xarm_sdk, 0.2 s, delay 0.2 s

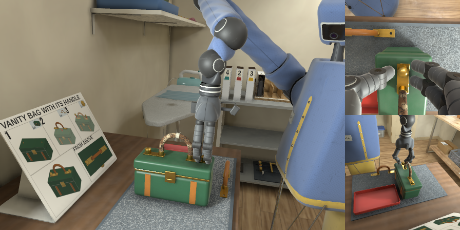R 481 260 162, 0 0 -100, 16 99 0, 26, tips 0 -25 176, 15 24 178, -15 24 178. Camera 497 1051 496, 10 -96 -27, -99 -12 5
arm.set_servo_cartesian([481.0, 260.0, 161.6, 179.9, 0.0, 170.8])
arm.set_gripper_position(145)
arm.move_thumb(0.0, -25.0, 176.5)
arm.move_index(15.2, 23.5, 177.9)
arm.move_middle(-15.2, 23.5, 177.9)

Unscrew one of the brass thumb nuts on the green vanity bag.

arm.set_servo_cartesian([480.3, 257.2, 162.0, 179.8, -0.1, 167.8])
arm.set_gripper_position(48)
arm.move_thumb(0.0, -14.8, 176.4)
arm.move_index(15.2, 13.1, 178.0)
arm.move_middle(-15.2, 13.1, 178.0)
